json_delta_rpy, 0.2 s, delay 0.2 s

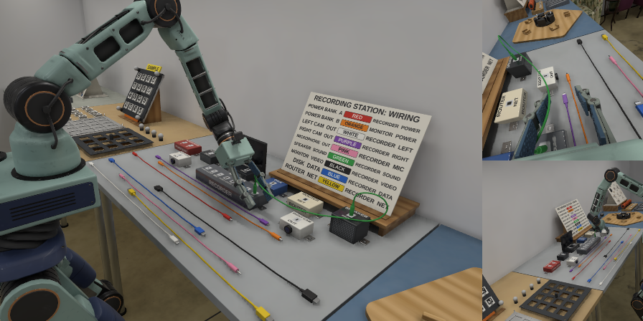R 504 -199 76, 0 -75 -66, -100 0 1, 60. Base. Camera -103 -822 533, 61 70 -37, 76 -64 3

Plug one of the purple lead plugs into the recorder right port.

{"arm": {"position": {"x": 0.6, "y": -3.3, "z": -8.1}, "grip": 0.15}}
